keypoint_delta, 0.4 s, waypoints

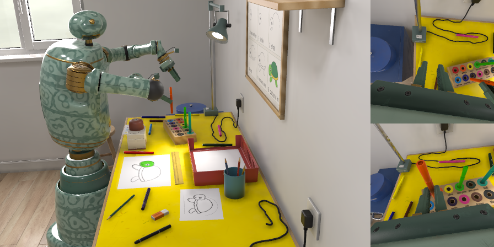R -110 602 1988, 78 58 22, 27 0 -96, 11. L -66 535 2177, 52 85 -8, -15 0 -99, 23. Base. Camera 769, -2 35 94, 100 4 0

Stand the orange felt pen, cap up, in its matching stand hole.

R538541503502500489496500510 L500500500 B500500500
